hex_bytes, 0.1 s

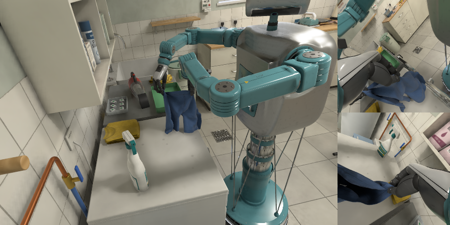R -86 477 967, 0 100 0, -61 0 -79, 0, tips 15 40 124, 21 51 126, 6 49 124. L 70 476 925, 0 100 1, -4 1 -100, 0, tips 13 -38 124, 21 -48 125, 4 -50 125. Base. Camera 1555, -6 53 84, 99 10 0

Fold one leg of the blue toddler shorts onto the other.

8348818927FC805815FFF8008008008008008008008008007DE88B897800800800FFF800800800800800800800800800800800800
